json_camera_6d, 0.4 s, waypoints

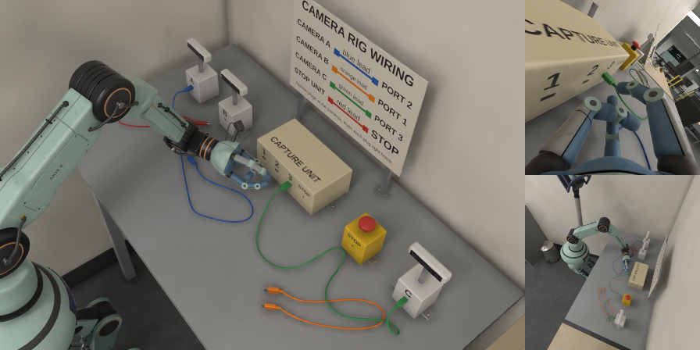R 9 3 1419, 88 43 -18, -43 61 -67, 23, tips 0 29 102, 13 8 146, -13 7 147. Base. Camera 2010, 0 -63 -77
{"arm": {"position": [0.009, 0.003, 1.419], "rotation": [0.182, -0.666, -0.723, -0.431, 0.607, -0.668], "gripper": 0.023, "thumb": [0.000, 0.029, 0.102], "index": [0.013, 0.008, 0.146], "middle": [-0.013, 0.007, 0.147]}, "base": [0.000, 0.000, 0.000]}

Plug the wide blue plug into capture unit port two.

{"arm": {"position": [-0.026, -0.017, 1.414], "rotation": [0.438, -0.585, -0.682, -0.128, 0.711, -0.692], "gripper": 0.024, "thumb": [0.000, 0.028, 0.103], "index": [0.013, 0.008, 0.146], "middle": [-0.013, 0.007, 0.147]}, "base": [0.000, 0.000, -0.001]}
